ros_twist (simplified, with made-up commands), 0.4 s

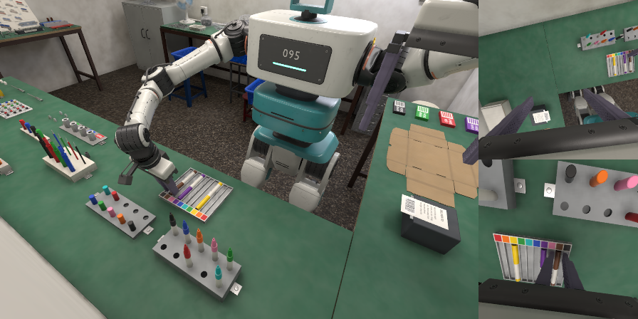R 461 -211 30, -28 -2 -96, 6 -100 0, 21. L 379 311 413, 0 0 -100, 0 -100 0, 128. Base. Camera 769 252 604, -64 -42 -65, -57 82 3

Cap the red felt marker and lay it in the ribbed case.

right_twist: {linear: {x: 0.020, y: -0.030, z: 0.079}, angular: {x: 0.04, y: -0.63, z: 0.00}}
right_gripper: {position: 0.029}
left_twist: {linear: {x: 0.000, y: 0.000, z: 0.000}, angular: {x: 0.00, y: 0.00, z: 0.00}}
left_gripper: {position: 0.128}
cmd_vel: {linear: {x: 0.000, y: 0.000}, angular: {z: 0.000}}
